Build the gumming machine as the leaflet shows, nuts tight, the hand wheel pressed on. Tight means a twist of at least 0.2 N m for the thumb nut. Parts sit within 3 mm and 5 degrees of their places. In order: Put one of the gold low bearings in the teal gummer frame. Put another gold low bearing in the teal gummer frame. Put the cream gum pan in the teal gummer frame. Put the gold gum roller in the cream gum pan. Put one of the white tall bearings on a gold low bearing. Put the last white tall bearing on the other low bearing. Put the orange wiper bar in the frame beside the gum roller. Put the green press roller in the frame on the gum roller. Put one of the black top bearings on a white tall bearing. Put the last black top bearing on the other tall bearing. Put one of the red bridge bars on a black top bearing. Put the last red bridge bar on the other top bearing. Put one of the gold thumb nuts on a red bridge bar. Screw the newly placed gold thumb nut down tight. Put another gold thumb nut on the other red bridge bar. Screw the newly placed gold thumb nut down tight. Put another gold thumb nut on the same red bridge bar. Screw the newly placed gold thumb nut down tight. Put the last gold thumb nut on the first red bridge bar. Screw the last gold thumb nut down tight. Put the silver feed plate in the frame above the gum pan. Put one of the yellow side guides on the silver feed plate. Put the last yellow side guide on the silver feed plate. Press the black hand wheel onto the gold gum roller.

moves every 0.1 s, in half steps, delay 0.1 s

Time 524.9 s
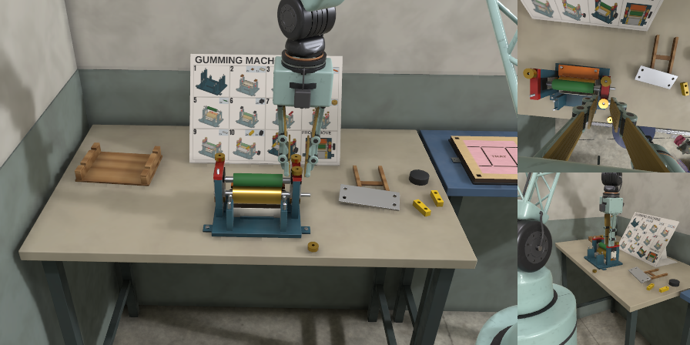C533 R524662509500600500600500502033e566486447

R500500500500420500500
R500500500500422500500
R500500500500422500500
R500500500500420500500
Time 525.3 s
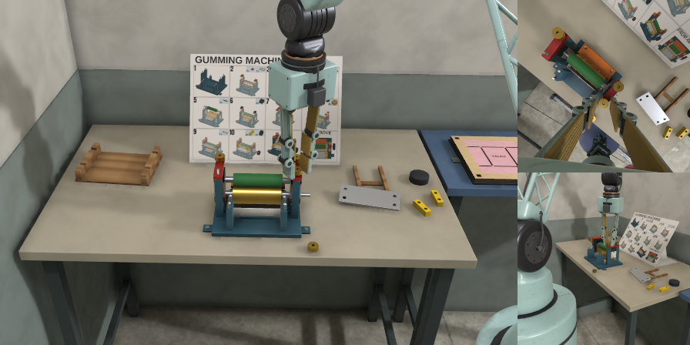C533 R524662509500600499580500560033e566486447

R500500500502422500500
R500500500502422500500
R500500500500420500500
R500500500500420500500
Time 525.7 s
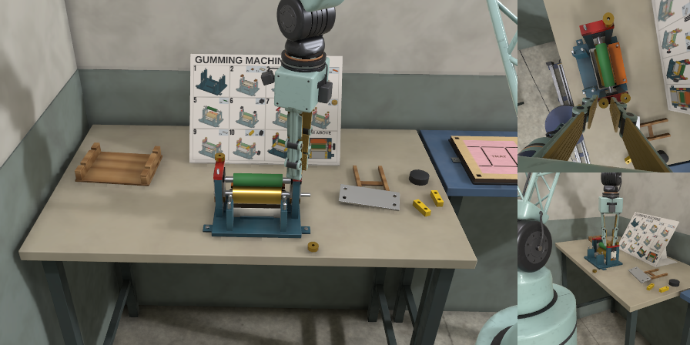C533 R524662509500600500531500595033e566486447

R500500500500422500500
R500500500500422500500
R500500500500422500500
R500500500500422500500
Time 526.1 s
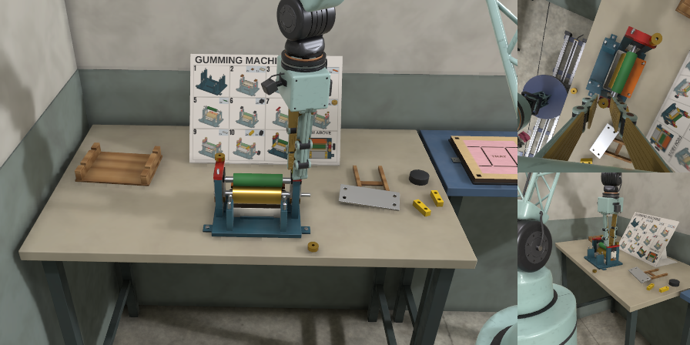C533 R524662509500600500470500595033e566486447

R500500500500420500500
R500502500500420500500
R500500500500422500500
R500500500500422500500
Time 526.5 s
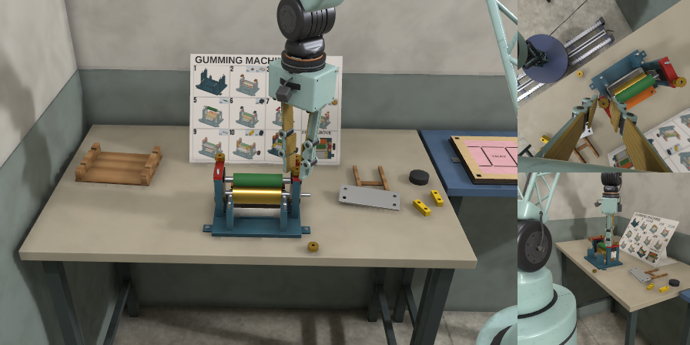C533 R524662509500600500420500560033e566486447

R500500500500422500500
R500500500500422500500
R500500500500424500500
R500500500500452500500
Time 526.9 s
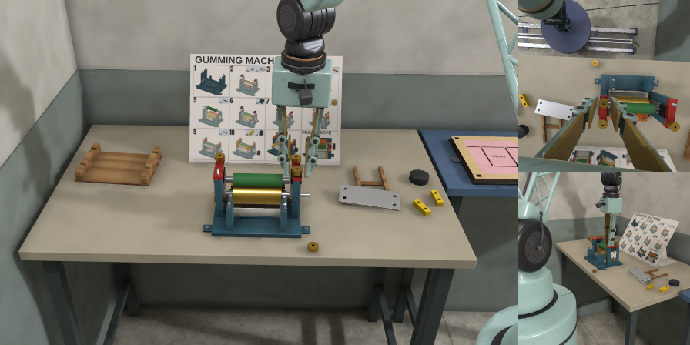C533 R524662509500600500400500504033e566486447

R500500500500484500500
hold
hold
R500500500500502500480
hold
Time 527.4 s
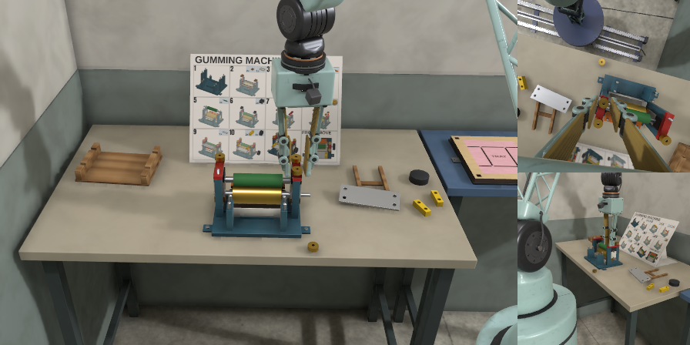C533 R524662509500600500401500489033e566486447

hold
hold
hold
hold
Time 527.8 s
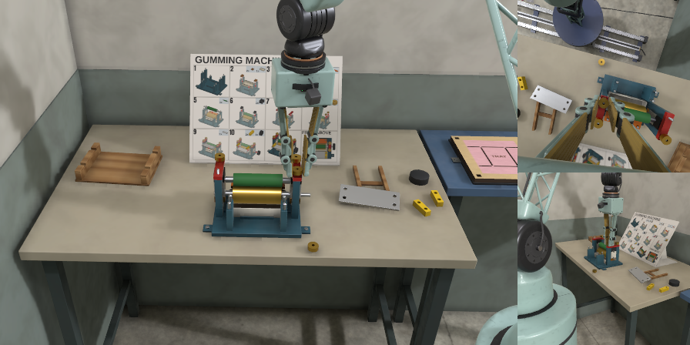C533 R524662509500600500401500490024e566486447

R500500500500512500500
R500500500500538500500
R500500500500560500500
R500500500500566500500
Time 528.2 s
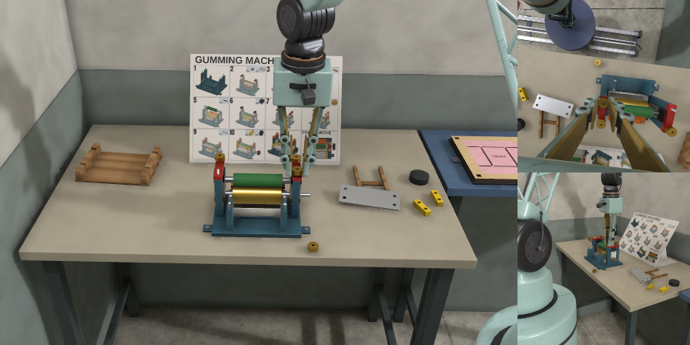C533 R524662509500600500400500510024e566486447

R500500500500564500500
R500500500500564500500
R500500500500566500500
R500500500500566500500
